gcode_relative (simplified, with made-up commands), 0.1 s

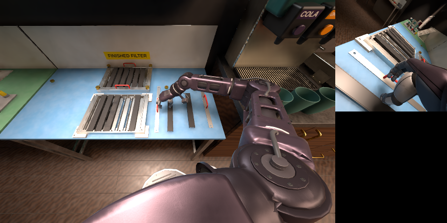R 478 -143 65, 1 0 -100, 35 94 0, 36, tips 12 15 105, 20 63 105, 5 64 106, -8 34 55, -18 33 50. Base. Head -20 56. Camera 118 -27 574, 53 -19 -83, -34 -94 0

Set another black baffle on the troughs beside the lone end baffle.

G91 G1 X-2.3 Y-6.3 Z-7.0 A0.0 B0.0 C0.0 S36.0
